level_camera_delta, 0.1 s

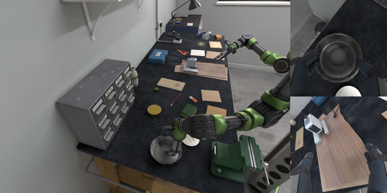R 583 596 1157, -67 73 13, 57 39 72, 126, tips 0 -75 146, 12 74 147, -12 74 147. L 69 624 376, -43 90 -9, -19 0 98, 62, tips 0 39 145, 12 -40 147, -12 -40 147. Camera 697, -3 65 76, 100 5 0

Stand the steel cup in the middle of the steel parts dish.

R500500500 L499515500500500500485t500489498i500510499m500510499
